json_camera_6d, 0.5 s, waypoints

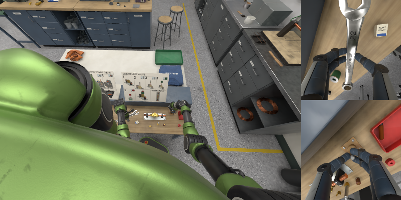R 223 110 1039, 0 45 89, 80 54 -27, 1, tips 0 -10 145, 12 7 146, -12 10 146. L -226 162 975, -8 32 94, 42 87 -26, 17, tips 0 17 145, 12 -17 146, -12 -16 146. Base. Head 29 63. Camera 1817, 0 -45 -89
{"right": {"position": [0.223, 0.110, 1.039], "rotation": [0.604, -0.712, 0.358, 0.797, 0.538, -0.274], "gripper": 0.001, "thumb": [0.000, -0.010, 0.145], "index": [0.012, 0.007, 0.146], "middle": [-0.012, 0.010, 0.146]}, "left": {"position": [-0.226, 0.162, 0.975], "rotation": [0.902, -0.380, 0.204, 0.424, 0.867, -0.260], "gripper": 0.017, "thumb": [0.000, 0.017, 0.145], "index": [0.012, -0.017, 0.146], "middle": [-0.012, -0.016, 0.146]}, "base": [0.000, 0.000, 0.000], "head": [0.497, 1.101]}

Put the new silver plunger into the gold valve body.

{"right": {"position": [0.174, 0.086, 0.964], "rotation": [0.604, -0.711, 0.359, 0.797, 0.538, -0.275], "gripper": 0.000, "thumb": [0.000, -0.006, 0.143], "index": [0.012, 0.004, 0.145], "middle": [-0.012, 0.006, 0.145]}, "left": {"position": [-0.226, 0.162, 0.974], "rotation": [0.902, -0.380, 0.204, 0.424, 0.868, -0.259], "gripper": 0.002, "thumb": [0.000, -0.010, 0.132], "index": [0.012, 0.007, 0.135], "middle": [-0.012, 0.008, 0.134]}, "base": [0.000, 0.000, 0.000], "head": [0.497, 1.101]}
